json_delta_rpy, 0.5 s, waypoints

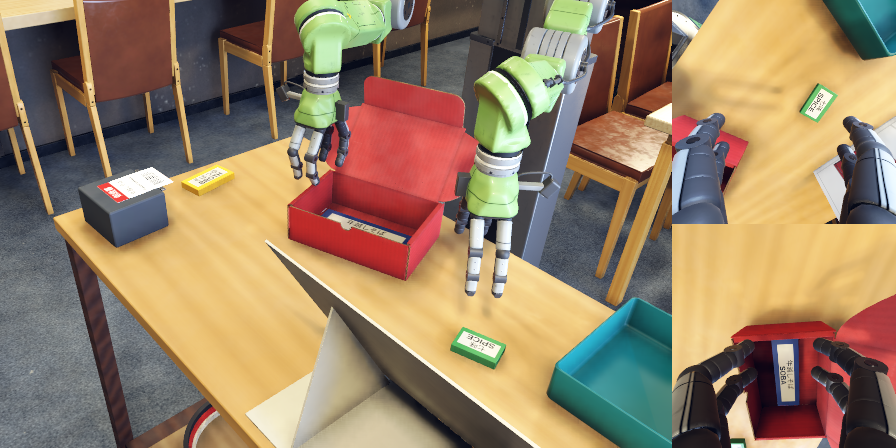R 541 17 124, 0 0 -100, -95 -30 0, 65, tips 19 -40 146, 18 41 147, -18 40 146, -18 -41 147. L 533 374 126, 0 -1 -100, 70 71 -1, 126, tips 19 74 146, 18 -74 147, -18 -74 147, -18 74 147. Base. Camera 1193 782 672, -56 -61 -56, -75 66 4

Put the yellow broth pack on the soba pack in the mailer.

{"right": {"position": {"x": 60.9, "y": -191.0, "z": 0.4}, "rotation": {"roll": 0.1, "pitch": 0.2, "yaw": -4.7}, "thumb": {"thumb_x": 0.0, "thumb_y": -0.1, "thumb_z": 0.0}, "index": {"index_x": 0.0, "index_y": -0.5, "index_z": -0.5}, "middle": {"middle_x": 0.0, "middle_y": 0.3, "middle_z": 0.0}, "ring": {"ring_x": 0.0, "ring_y": -0.5, "ring_z": -0.4}}, "left": {"position": {"x": -0.1, "y": 0.1, "z": 0.0}, "thumb": {"thumb_x": -0.3, "thumb_y": 0.0, "thumb_z": 0.2}, "index": {"index_x": 0.0, "index_y": 0.7, "index_z": -0.1}, "middle": {"middle_x": 0.0, "middle_y": 0.3, "middle_z": -0.3}, "ring": {"ring_x": 0.0, "ring_y": 0.1, "ring_z": -0.3}}, "base": {"forward": 0.1, "left": 0.0, "turn_left": 0.0}}
